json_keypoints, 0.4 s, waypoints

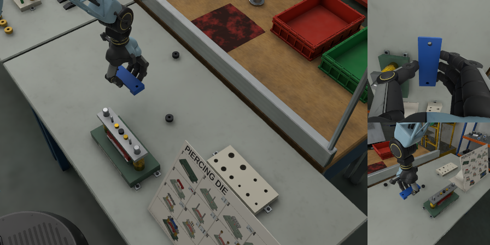R 656 194 997, 3 2 -100, 95 30 3, 42, tips 0 -34 175, 30 31 178, 0 31 178, -30 31 178. Base. Camera 389 -820 2118, 26 54 -80, 90 -43 0
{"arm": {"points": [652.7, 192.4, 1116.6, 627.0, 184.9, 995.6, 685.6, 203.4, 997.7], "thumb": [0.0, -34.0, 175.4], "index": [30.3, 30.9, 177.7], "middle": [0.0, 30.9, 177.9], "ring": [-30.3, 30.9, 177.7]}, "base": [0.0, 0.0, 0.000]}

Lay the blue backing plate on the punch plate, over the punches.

{"arm": {"points": [590.4, 62.4, 1166.5, 570.5, 58.4, 1045.9, 616.0, 68.7, 1047.1], "thumb": [0.0, -0.6, 162.3], "index": [30.3, 13.5, 173.1], "middle": [0.0, 13.2, 173.1], "ring": [-30.3, 13.5, 173.2]}}
